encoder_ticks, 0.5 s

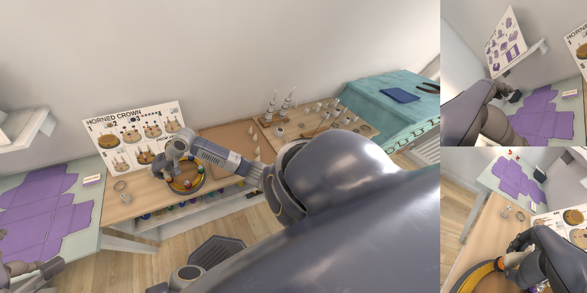R joints 33 34 -62 93 46 -74 -24, 475 -39 111, 0 0 -100, 51 86 0, 20, tips 14 28 124, 24 63 126, 6 62 125, -9 41 57, -21 40 52. L joints -81 29 127 141 22 -66 -44, 400 329 263, 54 17 -83, -79 -24 -56, 96, tips 15 12 123, 21 -106 124, 4 -106 125, -13 -107 122, -28 -104 102. Torso joints 622. Base. Head -37 52. Camera 93 -45 697, 50 -37 -78, -60 -80 0
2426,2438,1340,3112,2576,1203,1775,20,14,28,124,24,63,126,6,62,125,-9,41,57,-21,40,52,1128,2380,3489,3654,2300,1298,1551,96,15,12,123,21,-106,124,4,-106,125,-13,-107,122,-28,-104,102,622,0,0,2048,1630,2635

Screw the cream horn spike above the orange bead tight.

2247,2337,1369,3197,2010,1061,2546,5,16,42,120,23,55,123,6,56,122,-10,42,56,-22,42,50,1129,2379,3487,3653,2299,1298,1552,96,15,12,123,21,-106,124,4,-106,125,-13,-107,122,-28,-104,102,622,0,0,2048,1630,2635
